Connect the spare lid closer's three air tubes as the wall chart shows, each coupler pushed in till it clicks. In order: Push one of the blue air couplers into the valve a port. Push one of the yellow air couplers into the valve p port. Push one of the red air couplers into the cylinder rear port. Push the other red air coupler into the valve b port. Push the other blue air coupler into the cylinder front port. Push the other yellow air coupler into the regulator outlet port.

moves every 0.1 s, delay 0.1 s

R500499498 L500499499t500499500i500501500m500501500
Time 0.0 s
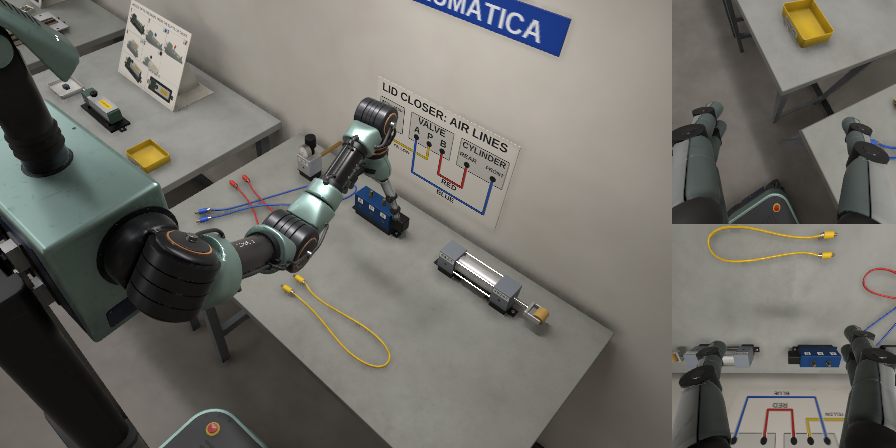C547 R517718474500600500424500565126t500425646i512574647m488574647e474686412 L339762521488576563594489531126t500575645i512426647m488426647e286673454

L502499499501494495500t500491500i500509500m500509500
L506499499501485487500t500488500i500512500m500512500
L511500499502475479500t500489500i500511500m500511500
L514500500502468472500t500491500i500511500m500511500
L517501500502462468500t500493500i500511500m500511500
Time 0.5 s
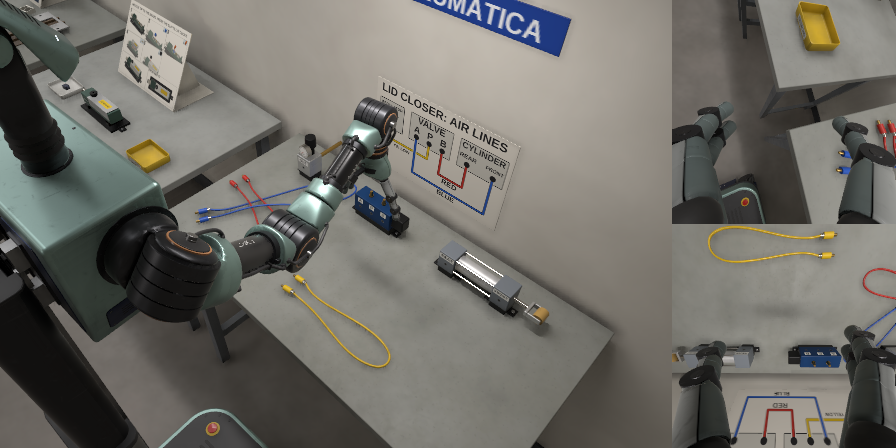C547 R517718474500600500424500565126t500425646i512574647m488574647e474686412 L342762522489578562580470552108t500563646i512438647m488438647e287676453

L519501501502461467500t500494500i500511500m500511500
L520501500502461467500t500494500i500511500m500511500
L520501500501463467500t500494500i500511500m500511500
L521501500501462466500t500493500i500511500m500511500
L521501500500462467500t500492500i500511500m500511500
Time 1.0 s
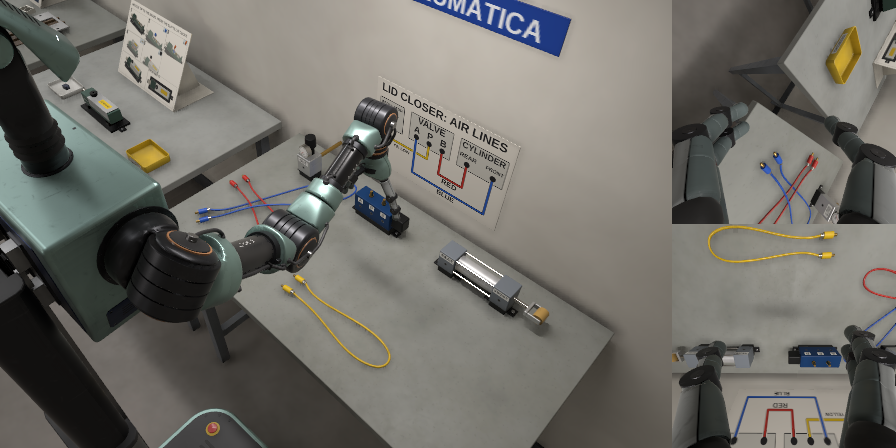C547 R517718474500600500424500565126t500425646i512574647m488574647e474686412 L352763523494581559503441581082t500554646i512454647m488454647e292686448

L522501500499461466500t500491500i500512500m500512500
L522501501499462466500t500491500i500512500m500512500
L522501501499463467500t500491500i500512500m500512500
L523501501498462467500t500491500i500513500m500513500
L523500501497462468500t500489500i500507500m500507500
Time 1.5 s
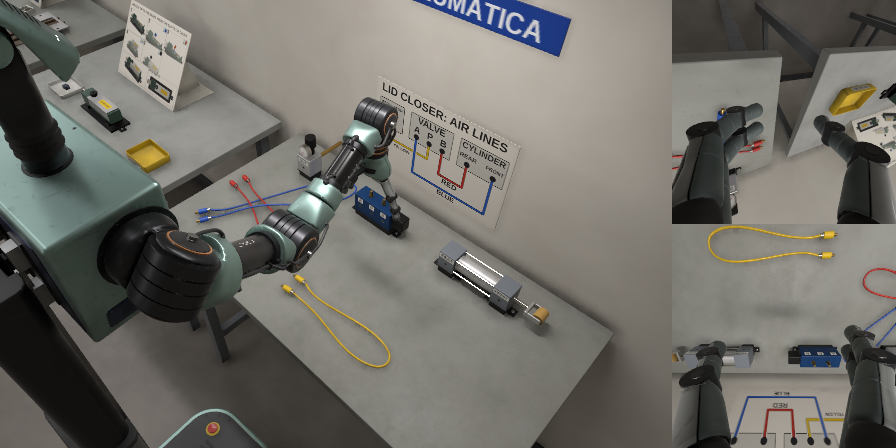C547 R517718474500600500424500565126t500425646i512574647m488574647e474686412 L363765524503582557423465554053t500541646i512471647m488471647e299695445

L523500502496461467500t500488500i500506500m500506500
L522501502495460468500t500487500i500504500m500504500
L522502502494460469500t500494499i500502499m500502499
L522502502492459470500t500491497i500509498m500509498
L521502502490459471500t500495500i500501500m500501500
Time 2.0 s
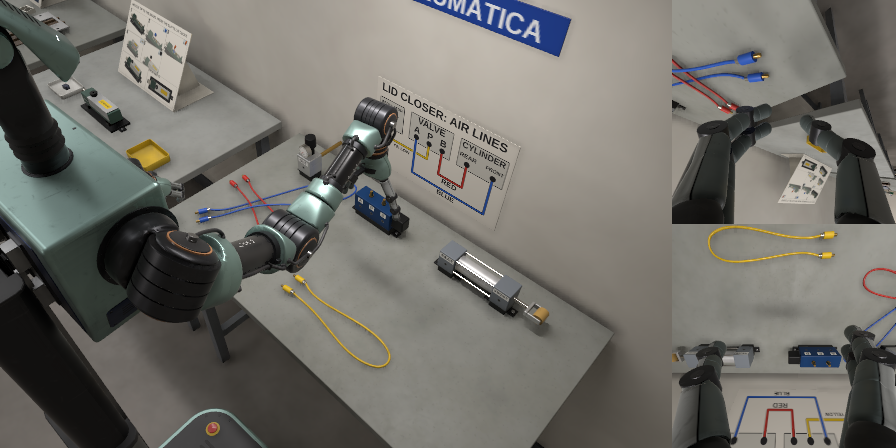C547 R517718474500600500424500565126t500425646i512574647m488574647e474686412 L375766525510583556403519489030t500526646i512479647m488479647e308703442

L520503502489459473500t500491498i500506499m500506499
L520505502487458475500t500484494i500511496m500511496
L519506501485458478500t500500501i500498501m500498501
L518507501484458480500i500495501m500495501
L517508500482457484500t500509504
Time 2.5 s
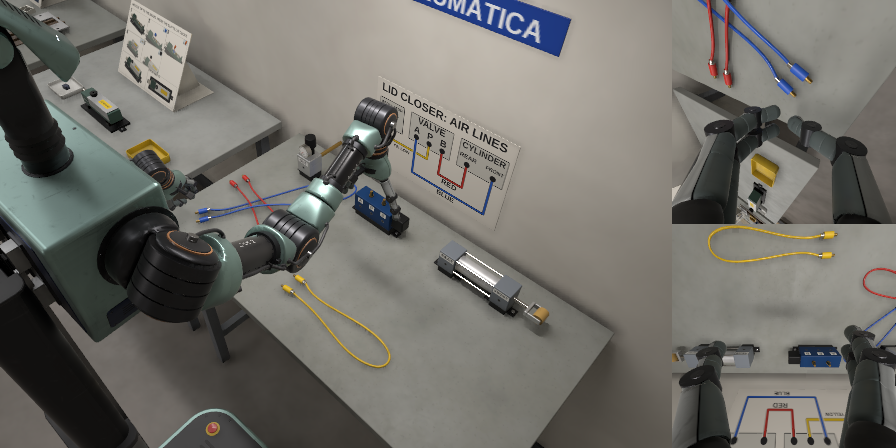C547 R517718474500600500424500565126t500425646i512574647m488574647e474686412 L385769527510589544453543423011t500515643i512486645m488486645e321711445

L516509500480458488500
L516510500478459492500
L514512500477461496500
L511512500479467500500
L507513501482475502500
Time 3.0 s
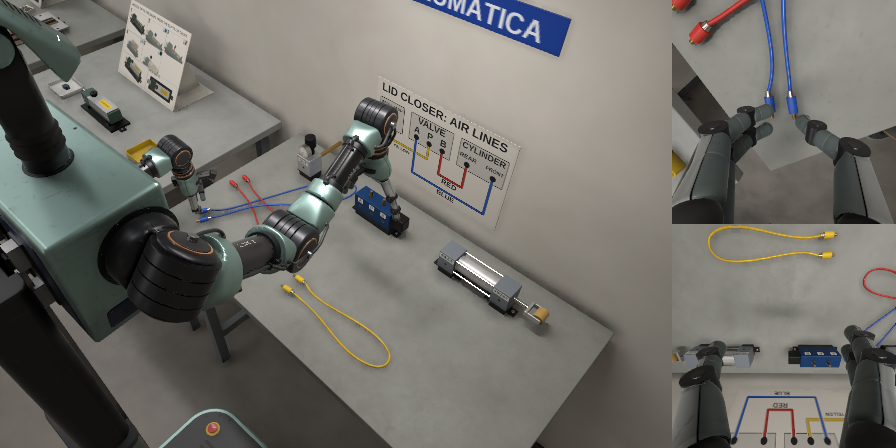C547 R517718474500600500424500565126t500425646i512574647m488574647e474686412 L393775527503599514525512404024t500522646i512480646m488480646e339714455

L504510500489486502500
L501504499495494501500
hold
hold
hold
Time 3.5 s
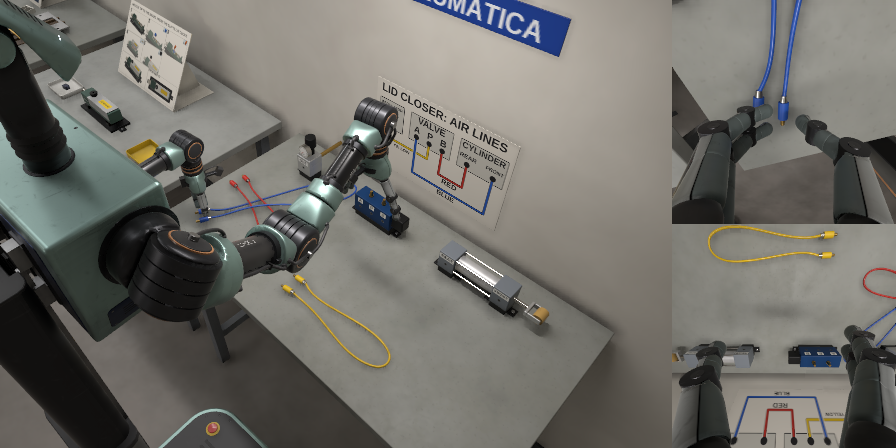C547 R517718474500600500424500565126t500425646i512574647m488574647e474686412 L395779527500600500542500409024t500522646i512480646m488480646e348713463

hold
hold
hold
hold
L499498498
hold
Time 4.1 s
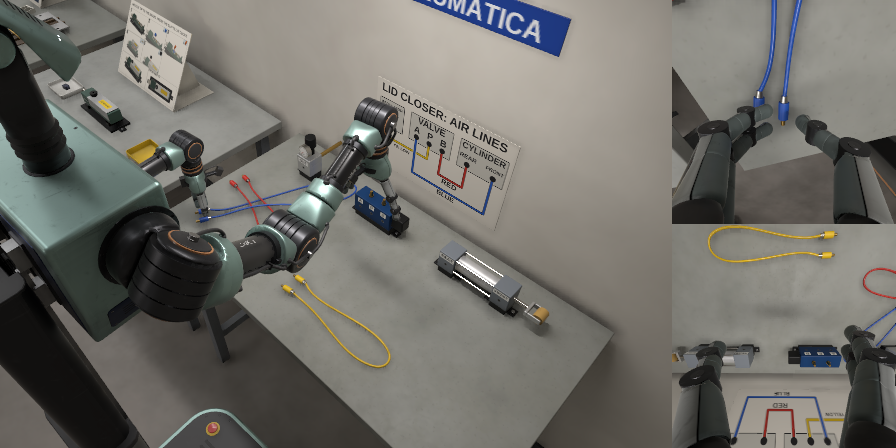C547 R517718474500600500424500565126t500425646i512574647m488574647e474686412 L395779527500600500541500409024t500522646i512480646m488480646e348713463

hold
hold
L499504498
L498510498
L498514498
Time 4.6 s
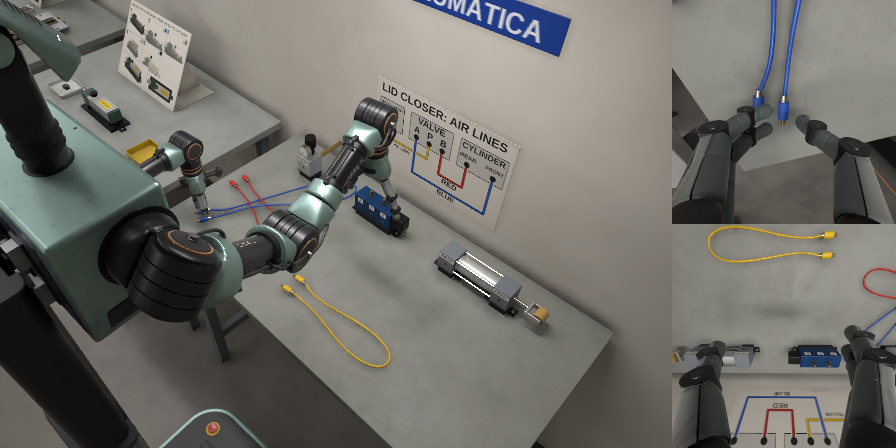C547 R517718474500600500424500565126t500425646i512574647m488574647e474686412 L394780527500600500541500409024t500522646i512480646m488480646e348713462

L499515498
L500513498
L500511498
L500507499
L499505499
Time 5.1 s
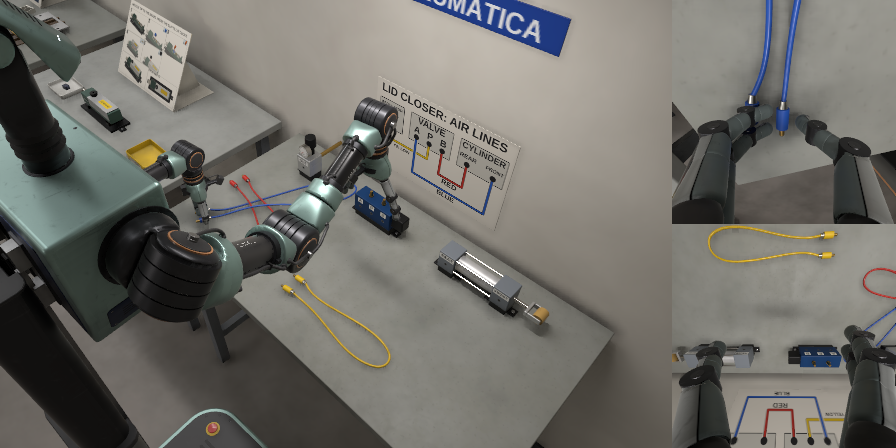C547 R517718474500600500424500565126t500425646i512574647m488574647e474686412 L394787526500600500541500409024t500522646i512480646m488480646e349713462

hold
hold
hold
L500499499
L500501499
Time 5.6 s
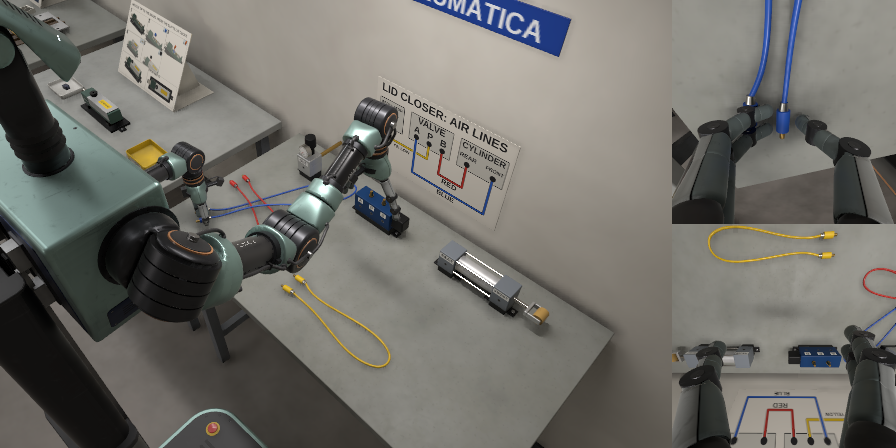C547 R517718474500600500424500565126t500425646i512574647m488574647e474686412 L394788527500600500541500409024t500522646i512480646m488480646e350713462

L500502499
L500503499
L500502499
L500503499i500498501
L500499499
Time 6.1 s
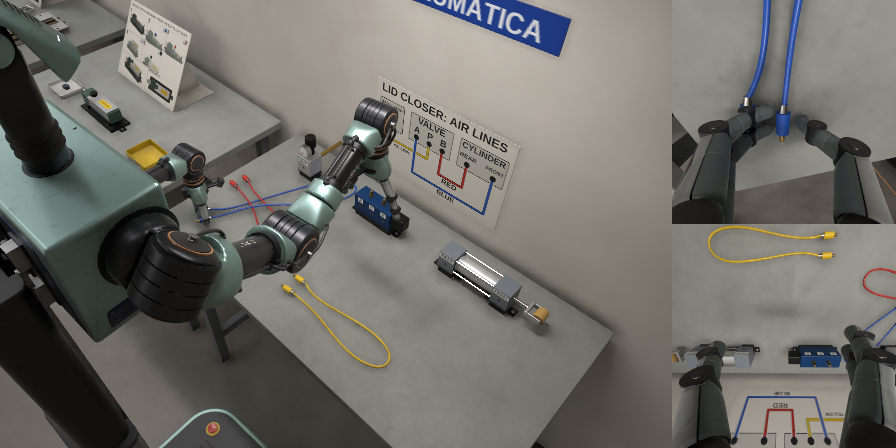C547 R517718473500600500424500565126t500425646i512574647m488574647e474686412 L394789527500600500541500409024t500521645i512481646m488480646e350713462

hold
hold
hold
hold
hold
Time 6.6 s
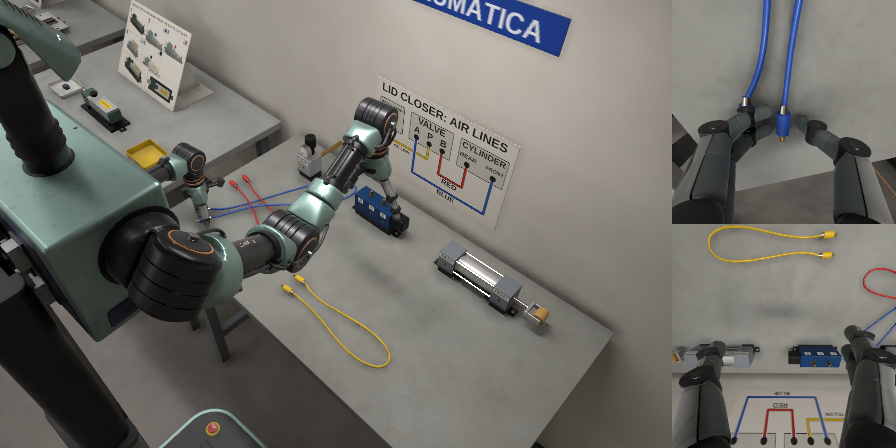C547 R517718474500600500424500565126t500425646i512574647m488574647e474686412 L394789527500600500541500409025t500522646i512480647m488480646e350713462

L499500498t500495500i500505500m500504500
hold
Lt500495500i500505500m500504500
Lt500495500i500505500m500504500
Lt500495500i500505500m500504500
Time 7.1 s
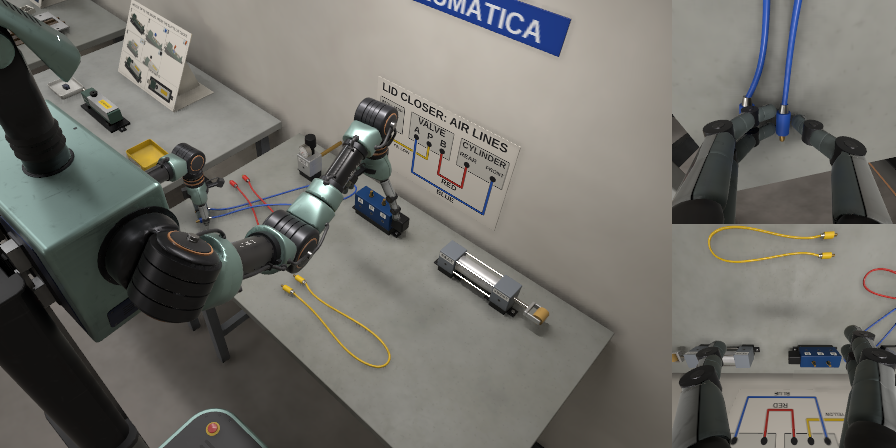C547 R517718473500600500424500565126t500425646i512574647m488574647e474686412 L394789526500600500541500409015t500517646i512484647m488484646e350713462

Lt500495500i500505500m500504500
Lt500500499i500501500m500502500
Lt500489495i500509496m500508497
Lt500478489i500517492m500516493
Lt500470483i500523488m500522489
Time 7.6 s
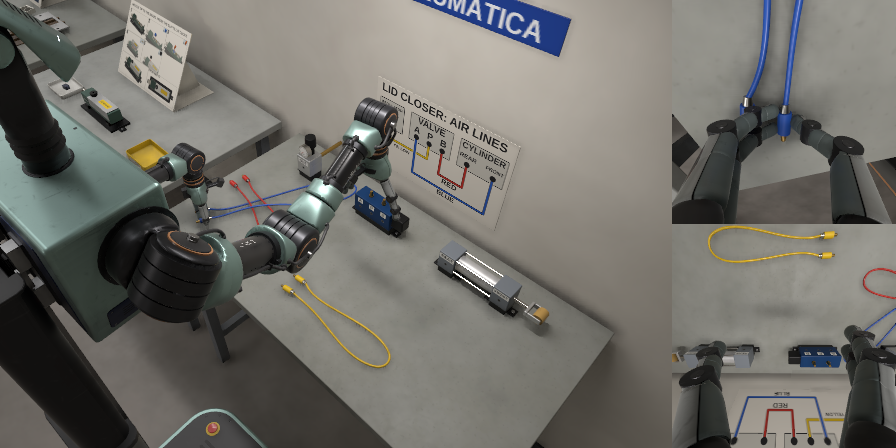C547 R517718474500600500424500565126t500425646i512574647m488574647e474686412 L394789527500600500541500409011t500515645i512487647m488487646e350713462

L500499499501500500500
L499493498505501498500i500523489
L499486497510504496500
L499480496518510494500t500477488i500519491m500517492
L499477495525517494500t500481491i500516493m500515494
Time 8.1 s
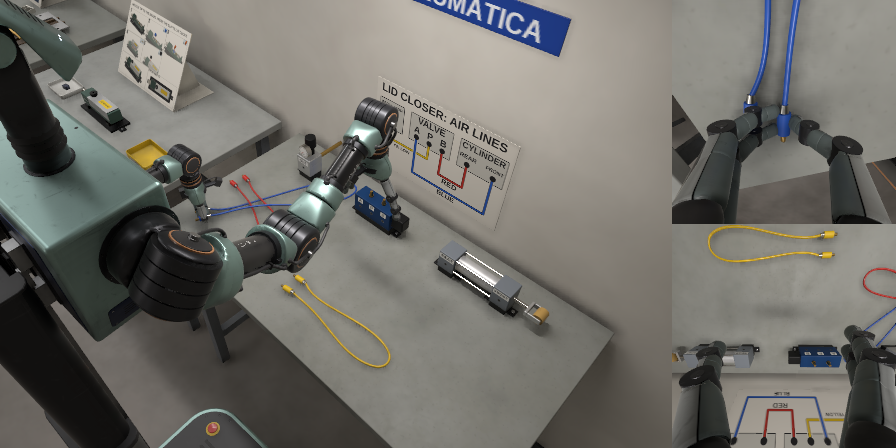C547 R517718474500600500424500565126t500425646i512574647m488574647e474686412 L394786526504599509538507408009t500513645i512487646m488487646e346714458

L499475493530524495500t500479489i500517492m500516493
L500475492531529498500t500476488i500520491m500518492
L499478489528534505500t500474486i500522490m500520491
L498481486524538512500t500472484i500523489m500521490
L497486485518541519500
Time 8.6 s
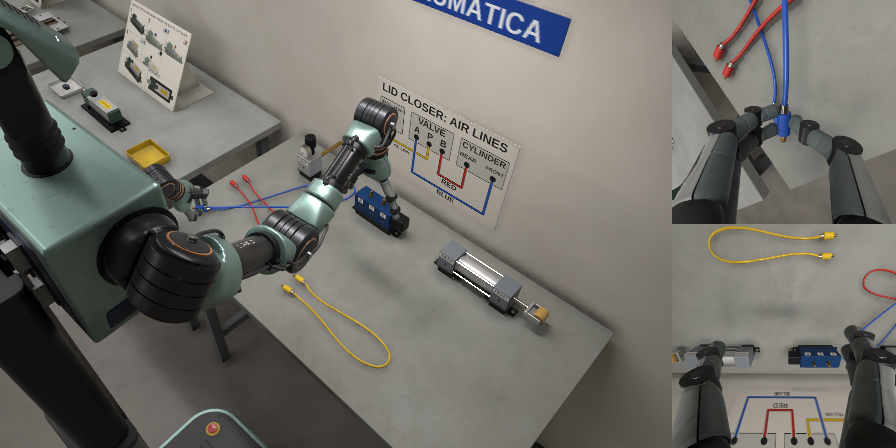C547 R517718473500600500424500565126t500425646i512574647m488574647e474686412 L394774523520585549492552415009t500513645i512487646m488487646e329714439

L497489484514542524500t500475486i500521490m500519491
L498491485512543527500t500473485i500523489m500521490
L499494486512542526500
L499496489511536523500t500475486i500522490m500519491
L499498491510529518500t500480491i500517493m500515494
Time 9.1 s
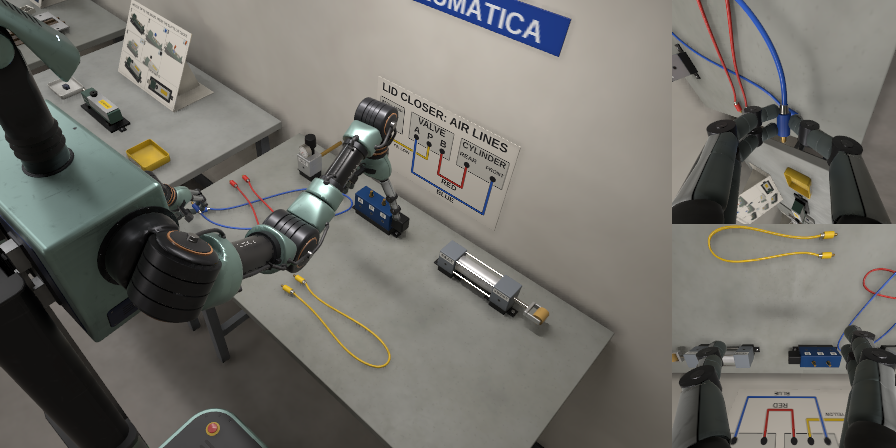C547 R517718474500600500424500565126t500425646i512574647m488574647e474686412 L393770516523581553417545467009t500513645i512487646m488487646e323712429

L500498494506518510500t500481491
L500499497502507504500
hold
hold
hold
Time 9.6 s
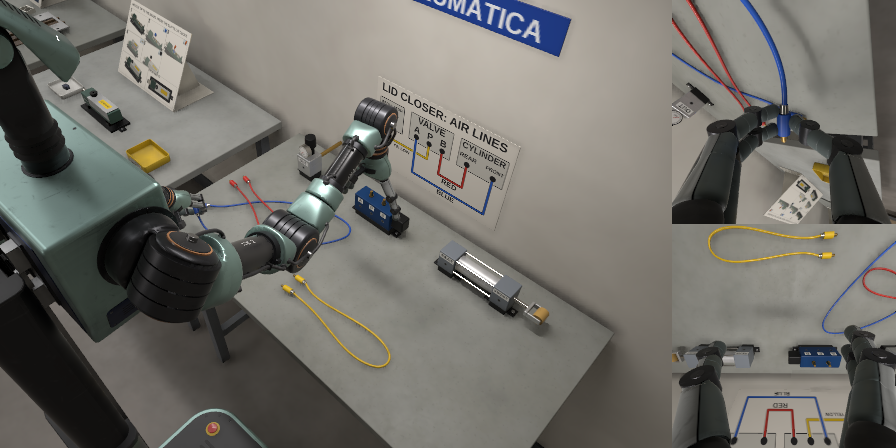C547 R517718474500600500424500565126t500425646i512574647m488574647e474686412 L393770515524581554409538483009t500513645i512487646m488487646e323712428

B503498497
B511492490
B522485481
B533477473
B542471465
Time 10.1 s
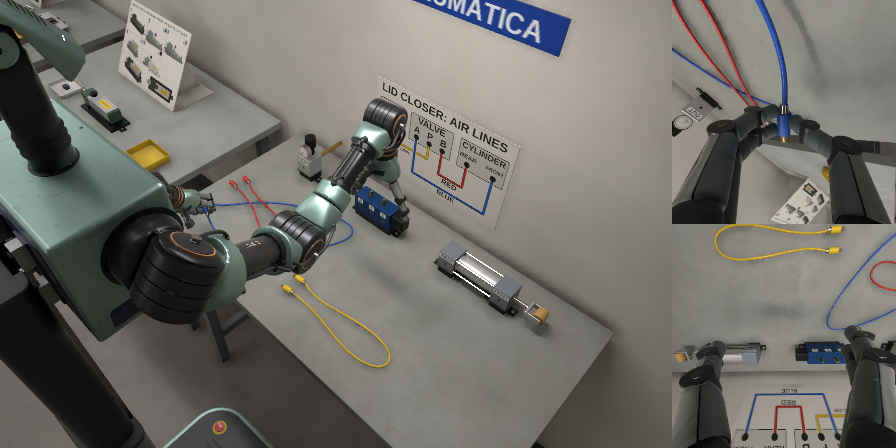C547 R525717470501600500427501568126t500425646i512574647m488574647e480686411 L403769516526581553409539486009t500513645i512487646m488487646e329712431

B548465459
B552462455
B555459452
B554460452
B553461453
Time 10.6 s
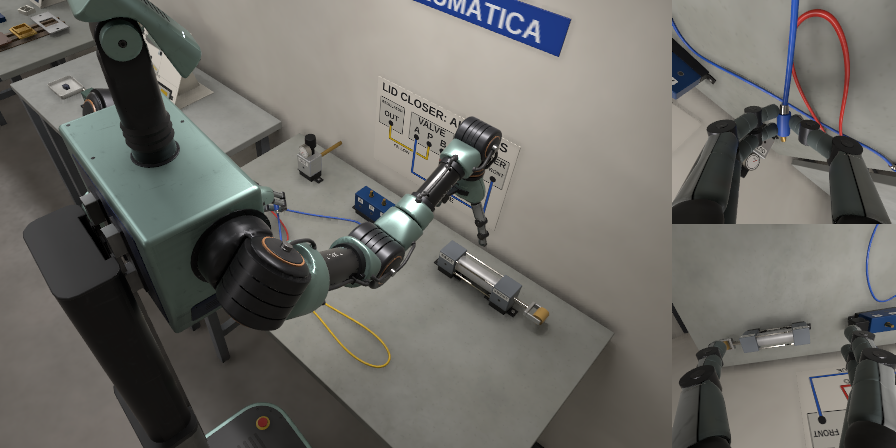C547 R571719455500600499438500579126t500425646i512574647m488574647e513686403 L457770519533581548408538500009t500513645i512487646m488487646e367712445

B548465458
B542470464
B535475469
B526482477
B516489486
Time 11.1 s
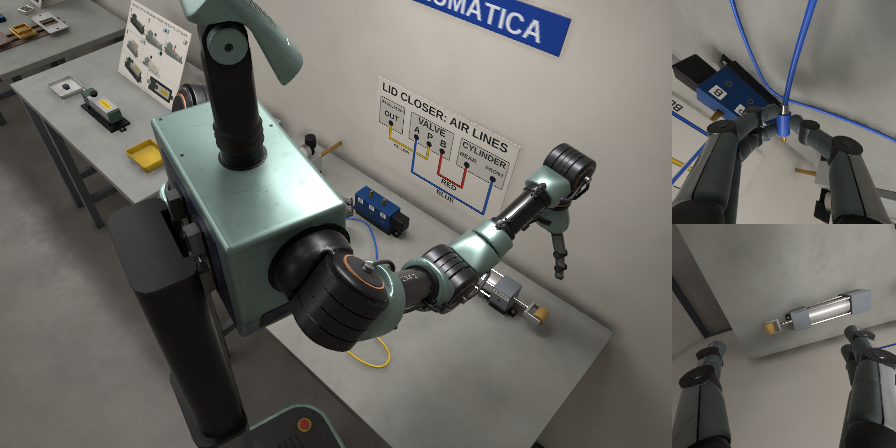C547 R607719435499600500449500586126t500425646i512574647m488574647e543686391 L502770513539581543408538512009t500513645i512487646m488487646e404712453

Lt500479490i500518492m500516493
hold
Lt500481491i500517493
hold
hold
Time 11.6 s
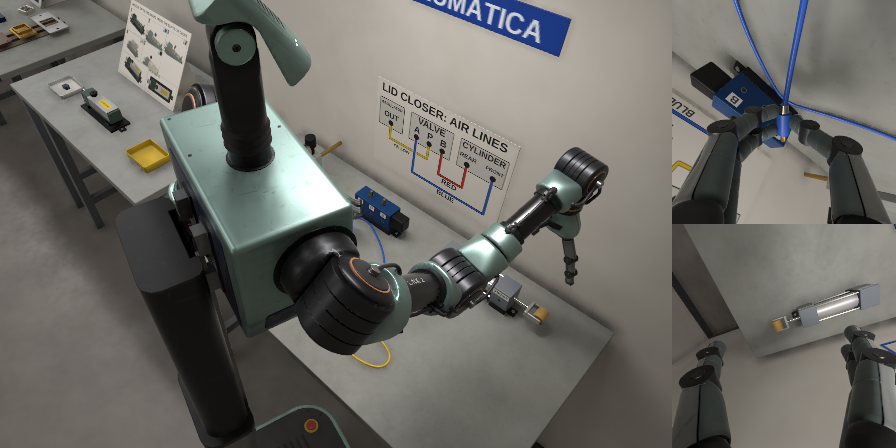C547 R608718433500600500450500587126t500425646i512574647m488574647e548686389 L505770513541581542409538514009t500513645i512487646m488487646e411712454

hold
hold
hold
hold
hold
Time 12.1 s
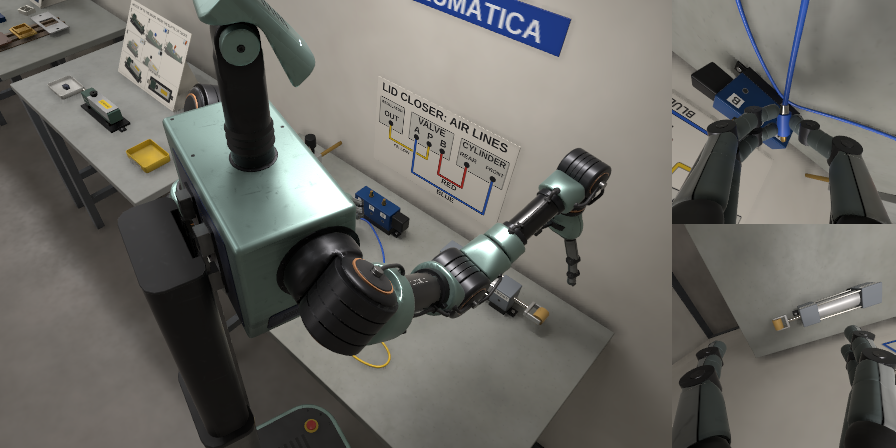C547 R610718432500600500450500587126t500425646i512574647m488574647e548686389 L506770513540581542409538514009t500514645i512487646m488487646e411712454

hold
hold
L500501503504509506500
L498502507508519512500
L496503513512528517500t500479490i500518492
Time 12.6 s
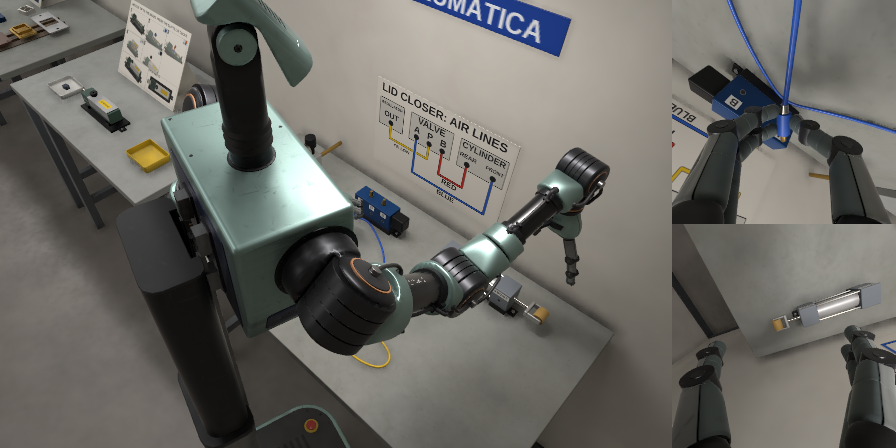C547 R610718432500600500450500587126t500425646i512574647m488574647e548686389 L506770514539582542408533522009t500513645i512487646m488487646e411712455

L496505516513532520500t500481491i500517492
L498508516503529523500t500479490i500518492
L501510512491521526500t500477488i500520490m500519491
L503510510482514526500t500474486i500522489m500521490
L504510508478510524500t500473485i500523488m500522489
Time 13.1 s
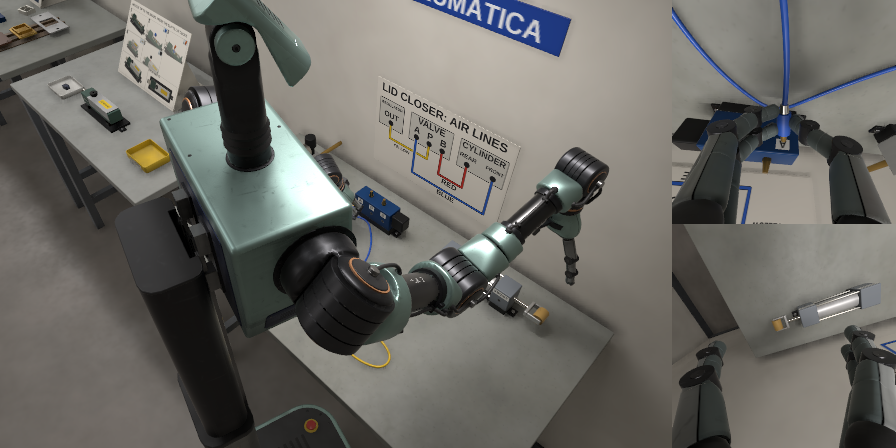C547 R609718432500600500450500587126t500425646i512574647m488574647e548686389 L505775521523593528423500564009t500513645i512487646m488487646e418713467

L505508507480506518500
L505506505485503512500
L502503502493501506500t500475487i500521490m500520491
L500500500498501502500t500478489i500519491m500517492
Lt500481491i500517493m500515493
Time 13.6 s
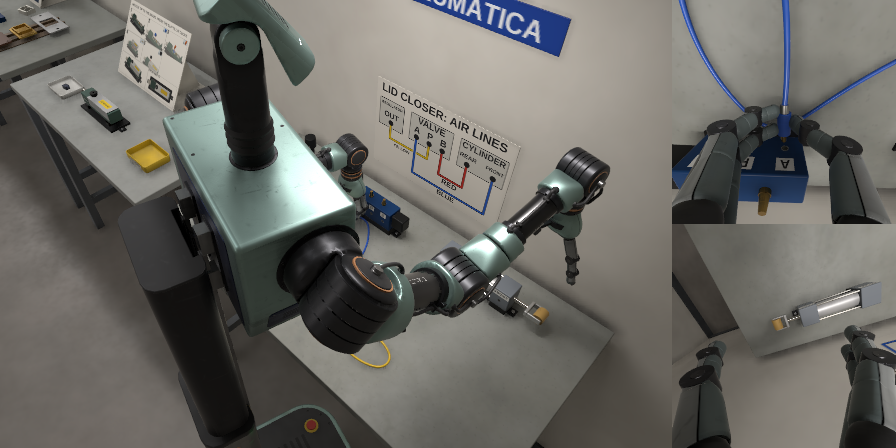C547 R610718433500600500450500587126t500425646i512574647m488574647e548686389 L507779524502600501429500570009t500513645i512487646m488488646e439712479

hold
hold
L500499499
hold
hold
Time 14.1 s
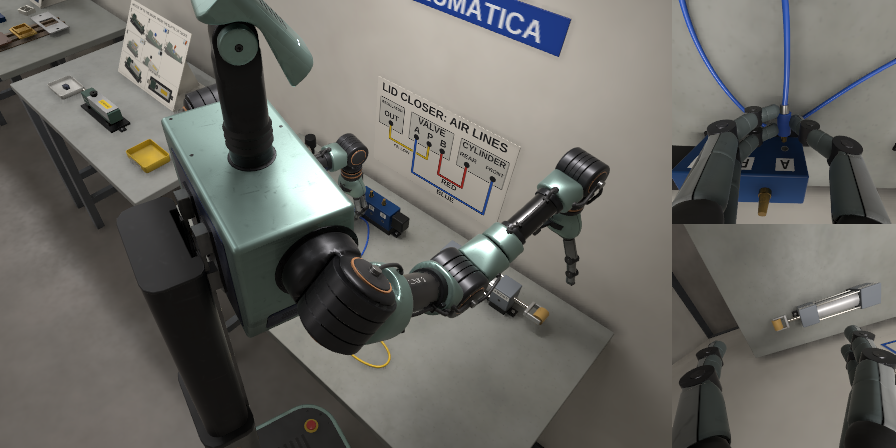C547 R610718433500600500450500587126t500425646i512574647m488574647e548686389 L507779524502600501429500570009t500514645i512487646m488487646e439712479

hold
hold
hold
hold
L502500504499501502500
L504500507498503503500
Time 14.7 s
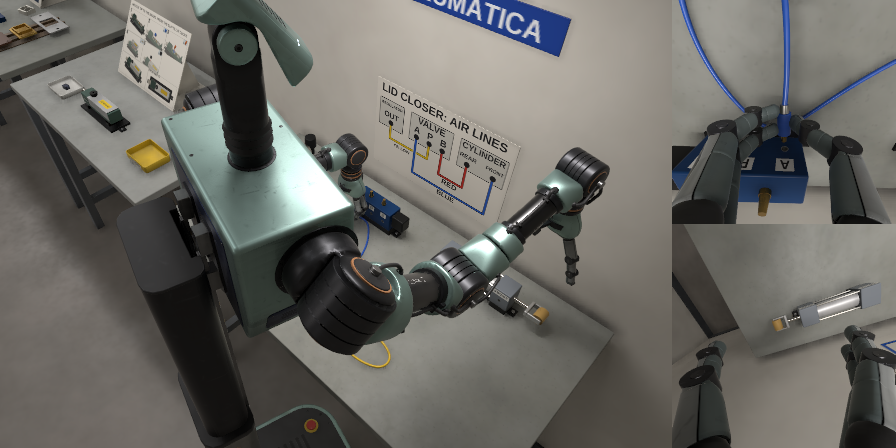C547 R609718432500600500450500587126t500425646i512574647m488574647e548686389 L506779523502600501429500570009t500514645i512487646m488487646e439712479

L505499507
L503499504
L502499503
L502498502
L503498502
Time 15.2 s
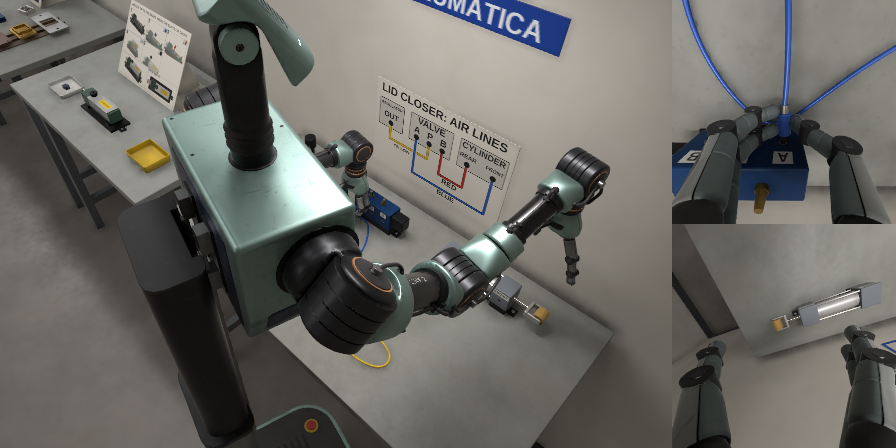C547 R610718432500600500450500587126t500425646i512574647m488574647e548686389 L508780527499600499431500572009t500514645i512487646m488487646e444711481

L504498503t500478489i500519491m500517492
L504498504t500475487i500521490m500519491
Lt500473485i500524488m500521489
L504498503
hold
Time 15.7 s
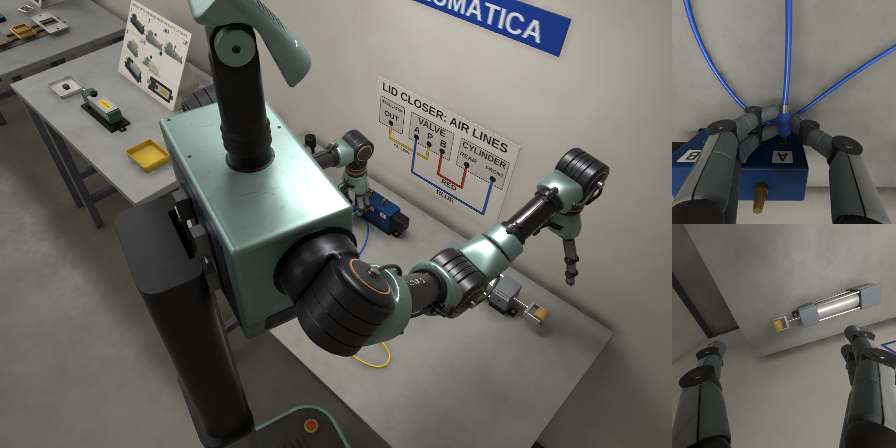C547 R609718432500600500450500587126t500425646i512574647m488574647e548686389 L508779527498600498431500572009t500513645i512487646m488488646e446711481

L503498503m500521490
L498498498
L493498494
L492499493
Lt500478489i500519491m500517492
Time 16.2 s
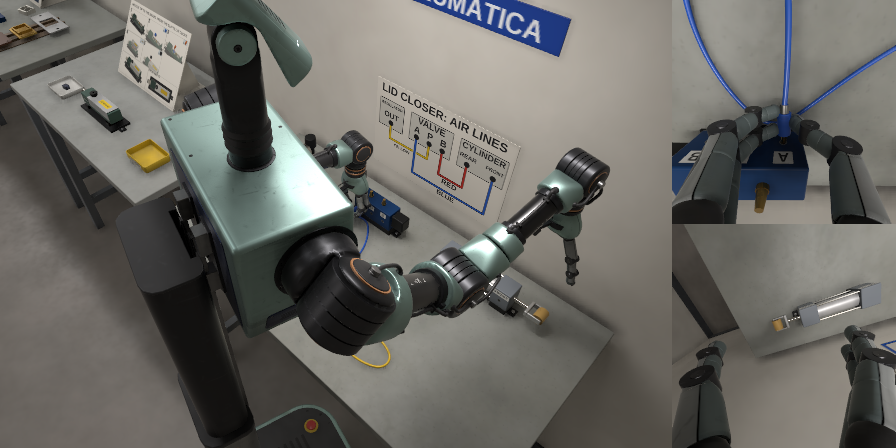C547 R610718432500600500450500587126t500425646i512574647m488574647e548686389 L508779526499600499431500572009t500513645i512487646m488488646e444712481

Lt500481491i500517493m500514494
hold
Li500517492
hold
hold
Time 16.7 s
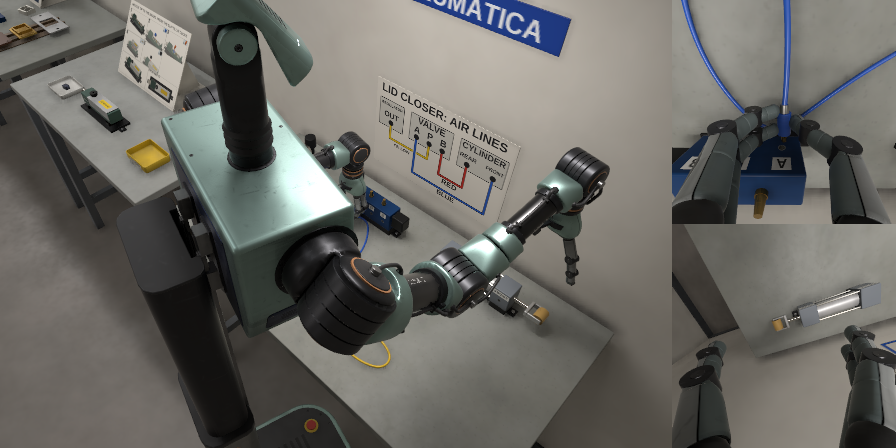C547 R609718432500600500450500587126t500425646i512574647m488574647e548686389 L506779525499600499431500572009t500514645i512487646m488487646e442712480

hold
L501498500500501499500
L503498501
L504498502
L504499502
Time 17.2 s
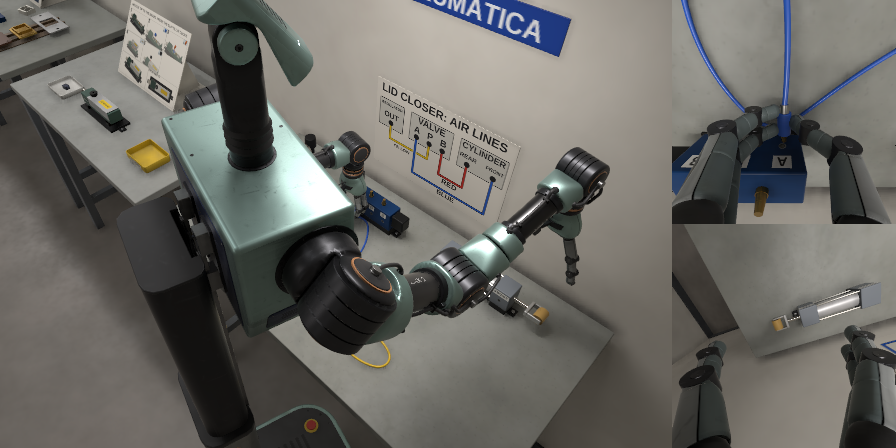C547 R609718432500600500450500587126t500425646i512574647m488574647e548686389 L507779526500600499431500573009t500514645i512487646m488487646e442712480

L503499502
L503499502
L503498502
L503499503t500479490i500518492m500516493
Lt500476488i500520490m500518492
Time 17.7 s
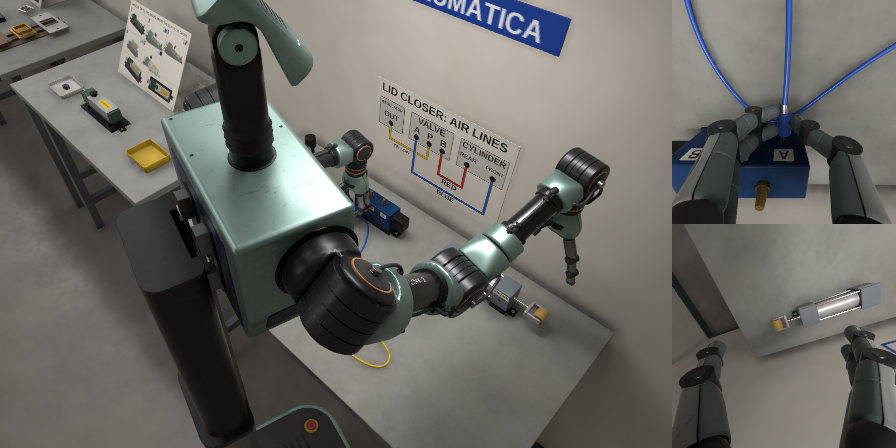C547 R609718432500600500450500587126t500425646i512574647m488574647e548686389 L509779527500600499431500573009t500514645i512487646m488487646e445711481

Lt500474486i500522489m500520491
Lt500473485i500524488m500521490
hold
hold
L502499502
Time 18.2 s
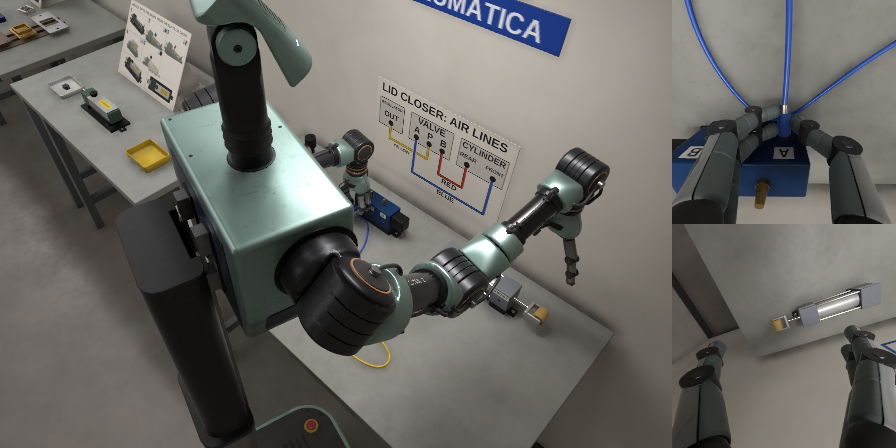C547 R609718432500600500450500587126t500425646i512574647m488574647e548686389 L509779527500600499431500573009t500513645i512487646m488488646e445711481

L503498504
L505498506
L507498507
L508498508
L509498509
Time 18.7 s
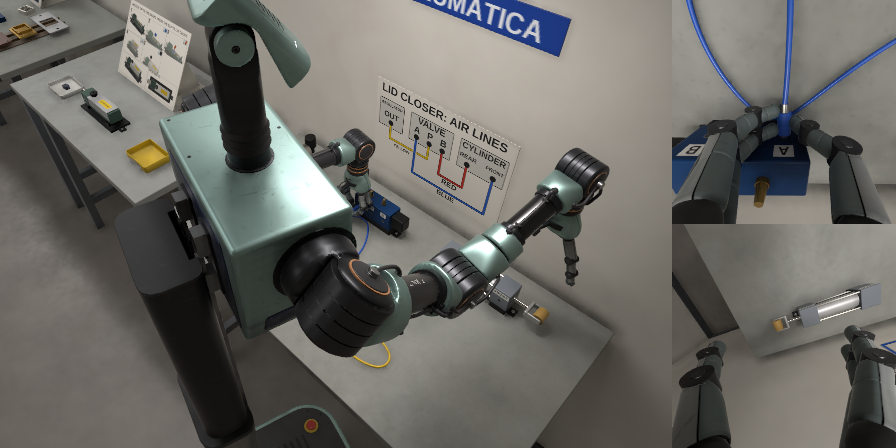C547 R609718432500600500450500587126t500425646i512574647m488574647e548686389 L510779528499600498431501573009t500513645i512487646m488488646e448711482

L509498509t500472484i500523489
hold
L505499506
L503498503
L500498500
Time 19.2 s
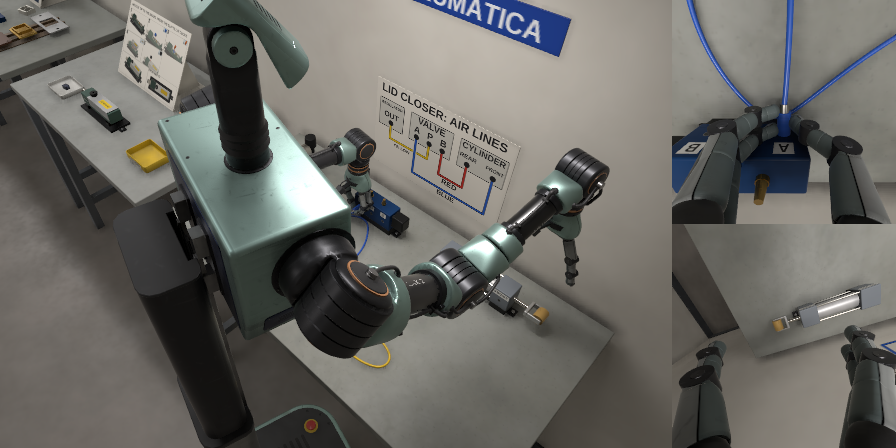C547 R609718432500600500450500587126t500425646i512574647m488574647e549686389 L510779528499600499432500573009t500513645i512487646m488488646e448711482

L498499498
L498499497
hold
L498498498500500500500
hold
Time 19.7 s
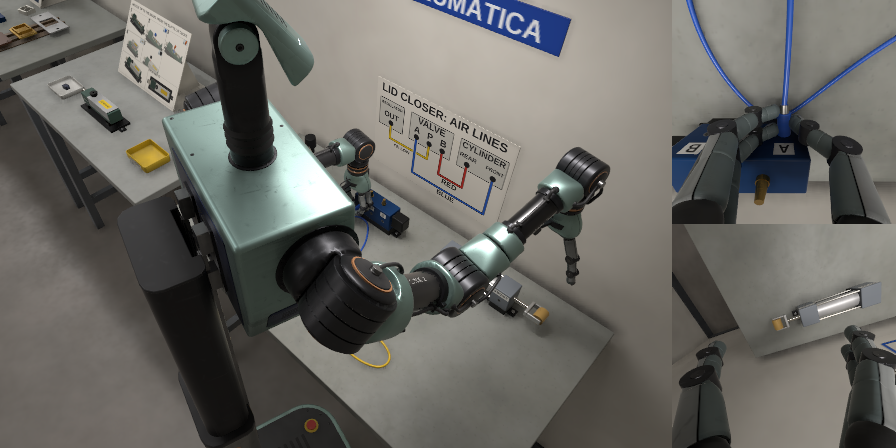C547 R610718433500600500450500587126t500425646i512574647m488574647e548686389 L510779528500600499432500573008t500513645i512487646m488488646e446711482

Lt500478489i500517492m500516493
L500499499t500492497i500506498m500506498
L501499501t500501500i500499500m500499500
L501498501t500502500i500498500m500498500
L502498502t500503500i500497500m500497500
L502499502t500504500i500496500m500496500
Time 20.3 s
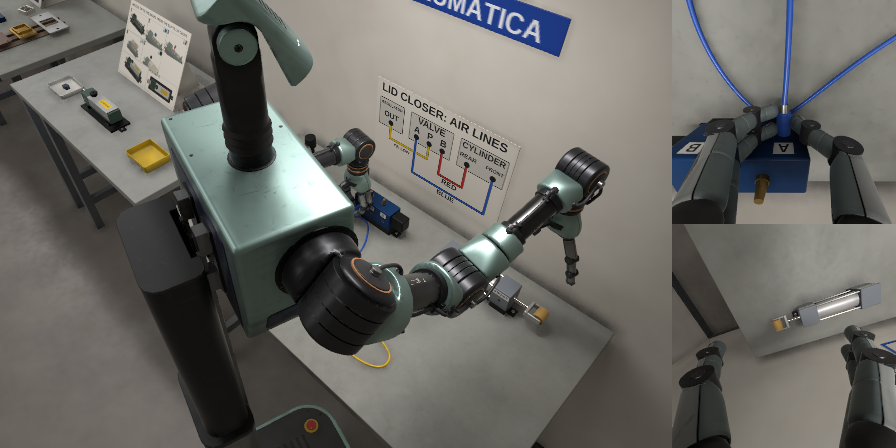C547 R609718432500600500450500587126t500425646i512574647m488574647e548686389 L510779528500600499432500573013t500516645i512485647m488485646e447711482

L501498501t500505500i500494500m500494500
L497492495502498498500m500493501
L491484489505496496500t500503500i500497500m500492501
L486479482508493493500
L482477477511491490500m500499500
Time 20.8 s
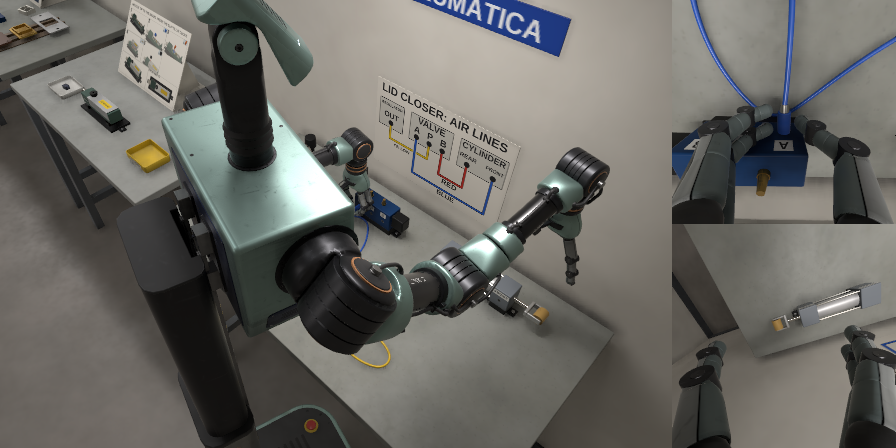C547 R610718433500600500450500587126t500425646i512574647m488574647e548686389 L509776527502600502430500572024t500521645i512479647m488479646e442712481

L480477473513487486500m500502500
L479479468514482483500
L477483462511476479500
L475486457507472476500
L470489452500467475500
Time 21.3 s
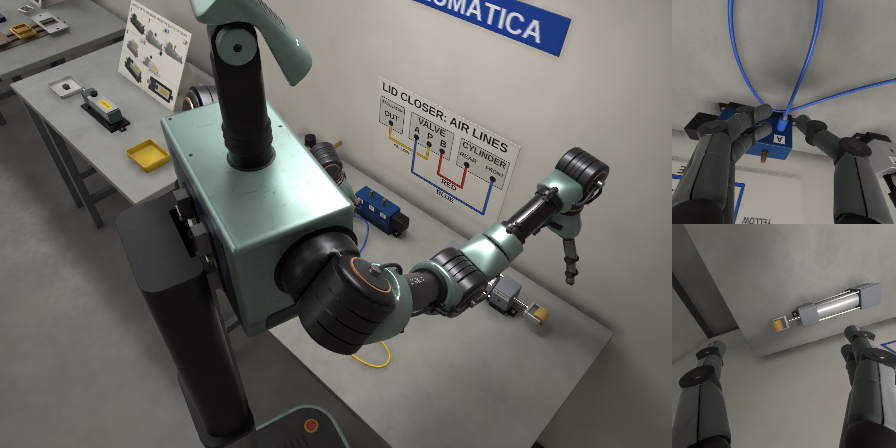C547 R609718432500600500450500587126t500425646i512574647m488574647e548686389 L500766513523594527414506550025t500521645i512479647m488479647e413711467

L467492448493463476500
L465498448485460480500
L467505450480459485500
L471512455476460493500
L474517457473461500500
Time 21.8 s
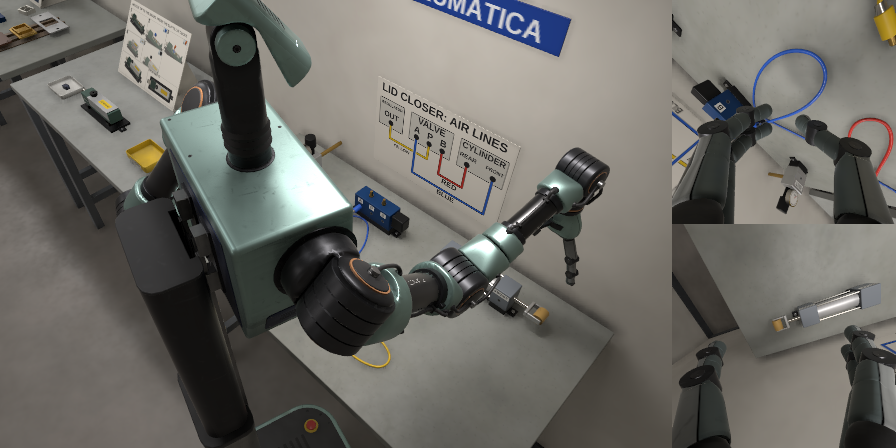C547 R609718432500600500450500587126t500425646i512574647m488574647e549686389 L485763489535587534410541486025t500521645i512479647m488479647e391700439

L477520462473464508500
L481523468475469513500
L487526477479476515500
L492526486484483515500
L496515494492492510500
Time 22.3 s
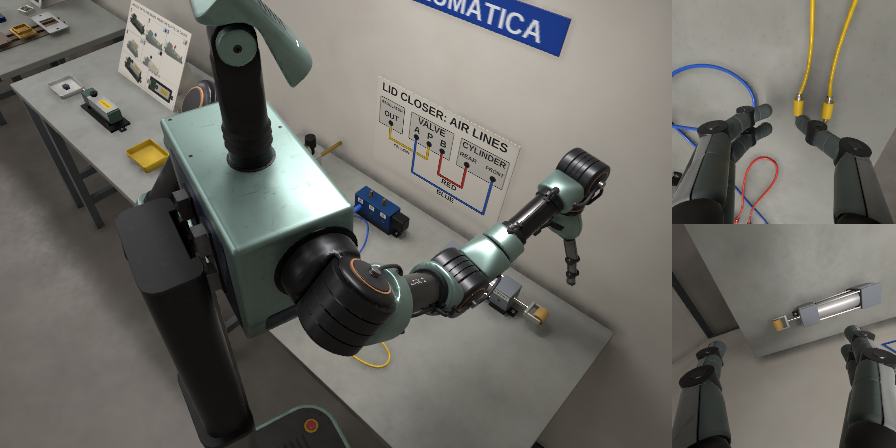C547 R610718432500600500450500587126t500425646i512574647m488574647e549686389 L474775470509599507435511425025t500521645i512479647m488479647e398704430

hold
hold
L499499499
hold
hold
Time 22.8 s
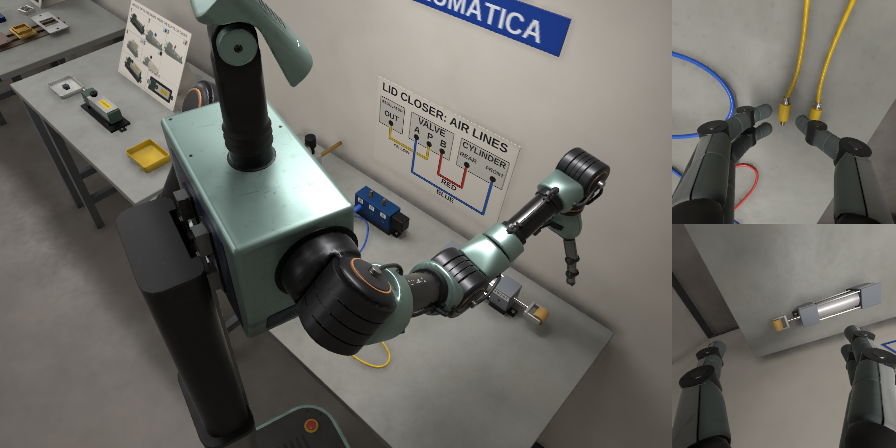C547 R609718432500600500450500587126t500425646i512574647m488574647e548686389 L472779468500600500440500420025t500521645i512479647m488479647e403707432

hold
hold
hold
L498506500500502500500
L497513500500504500500
